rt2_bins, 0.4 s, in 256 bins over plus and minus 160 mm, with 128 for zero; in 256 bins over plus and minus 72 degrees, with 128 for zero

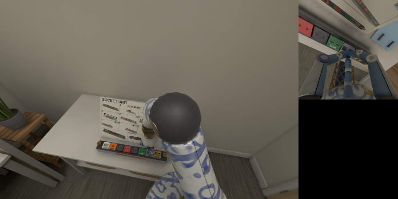R 341 215 110, -1 -1 -100, 1 -100 1, 14, tips 0 -14 145, 14 8 146, -13 7 146. Base. Camera 21 165 811, 72 12 -69, 16 -99 0

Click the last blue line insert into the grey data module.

0 124 135 122 128 128 127 255 128 128 128 127 129 127 128 128 128 128 128 128
